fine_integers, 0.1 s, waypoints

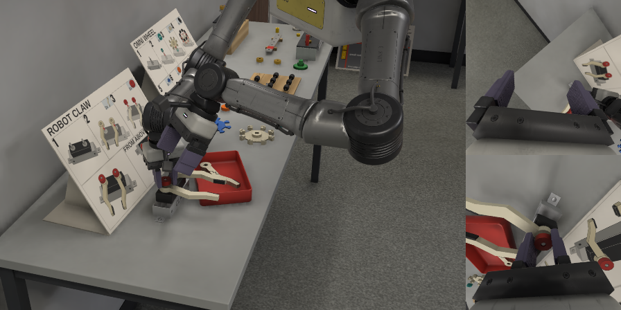R 456 -8 93, 0 0 -100, 99 -10 0, 28. L 513 213 287, 55 -3 -84, -4 -100 0, 94. Base. Camera 908 1225 898, -40 -77 -49, -89 46 1
45649,-771,9265,-23315,-20996,-24,2798,51301,21335,28652,29952,-652,8963,9400,0,0,0

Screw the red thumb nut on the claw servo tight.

45698,-800,9233,-23172,-21153,-22,3798,51308,21310,28667,29949,-652,8965,9400,16,-13,-5
